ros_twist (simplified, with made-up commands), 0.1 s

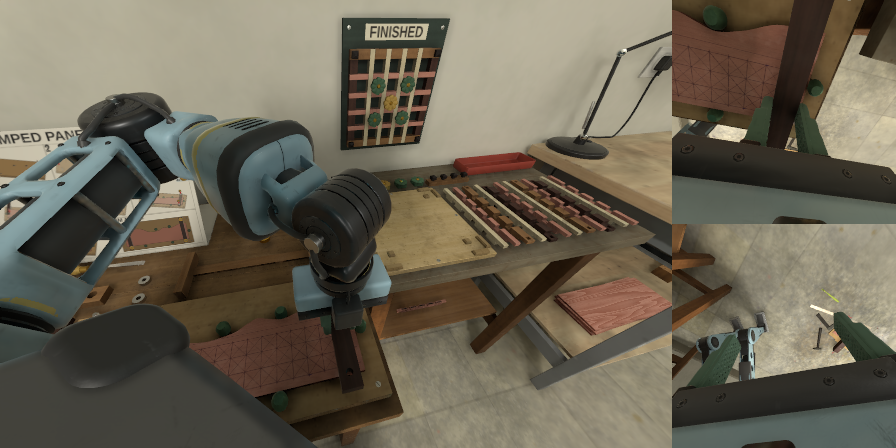R 379 -399 955, 0 1 -100, 1 -100 -1, 110. L 357 112 890, -1 0 -100, 65 -76 -1, 27. Base. Head 29 41. Camera 215 40 1228, 66 36 -66, 48 -88 0

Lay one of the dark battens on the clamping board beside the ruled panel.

right_twist: {linear: {x: 0.000, y: 0.000, z: 0.000}, angular: {x: 0.00, y: 0.00, z: 0.00}}
right_gripper: {position: 0.110}
left_twist: {linear: {x: -0.002, y: 0.004, z: -0.021}, angular: {x: 0.00, y: 0.00, z: 0.00}}
left_gripper: {position: 0.000}
cmd_vel: {linear: {x: 0.000, y: 0.000}, angular: {z: 0.00}}
head: {pan: 0.00, tilt: 0.00}
